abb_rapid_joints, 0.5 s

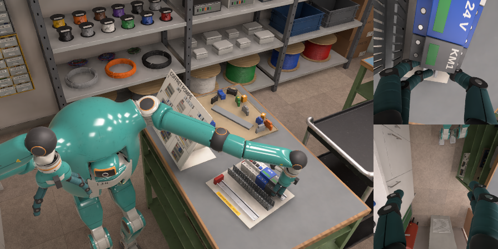R joints 140 78 -73 99 128 -116 -28, 378 -224 386, 0 0 -100, 0 100 0, 126, tips 0 -75 146, 12 74 147, -12 74 147. L joints 100 43 112 22 78 91 61, 554 582 38, -15 7 -99, -23 97 10, 32, tips 0 26 144, 12 -35 147, -12 -12 143. Torso joints 439. Base. Camera 1054 -276 1215, -60 43 -67, 56 83 2
T_ROB_R: MoveAbsJ [140.3,77.7,-73.3,98.6,128.5,-115.9,-27.9], vmax, fine, tool0;
T_ROB_R: g_MoveTo 126.1;
T_ROB_R: Set_thumb [0.0,-74.9,145.6];
T_ROB_R: Set_index [11.5,73.6,146.7];
T_ROB_R: Set_middle [-11.5,73.6,146.7];
T_ROB_L: MoveAbsJ [100.0,42.9,112.4,21.9,78.1,91.2,60.6], vmax, fine, tool0;
T_ROB_L: g_MoveTo 32.2;
T_ROB_L: Set_thumb [0.0,25.8,144.5];
T_ROB_L: Set_index [11.5,-34.5,146.8];
T_ROB_L: Set_middle [-11.5,-12.3,143.2];
Set_torso [439.1];
Set_base [0.0,0.0,0.0];

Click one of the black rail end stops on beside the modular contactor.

T_ROB_R: MoveAbsJ [140.1,77.8,-73.3,98.8,128.5,-115.8,-27.9], vmax, fine, tool0;
T_ROB_L: MoveAbsJ [101.1,41.9,111.8,24.4,77.6,91.4,59.5], vmax, fine, tool0;
T_ROB_L: g_MoveTo 38.8;
T_ROB_L: Set_thumb [0.0,30.2,144.1];
T_ROB_L: Set_index [11.5,-38.2,147.0];
T_ROB_L: Set_middle [-11.5,-16.3,143.2];
Set_base [-0.1,-0.1,0.0];
